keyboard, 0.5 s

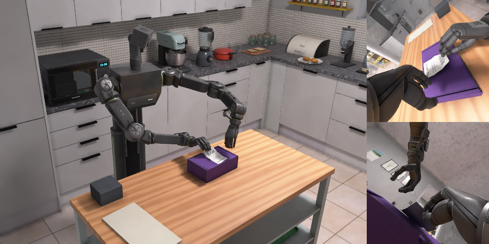R 152 996 1776, 60 41 -69, 27 -91 -31, 0, tips 12 35 103, 17 44 104, 3 44 105, -10 41 101, -23 41 92. L 266 973 1798, 6 99 13, 46 -14 88, 30, tips 12 -18 105, 18 -61 106, 4 -61 106, -11 -61 102, -23 -63 92. Base. Camera 1107, 1 42 91, 100 -1 0

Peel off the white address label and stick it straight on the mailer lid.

L> x1
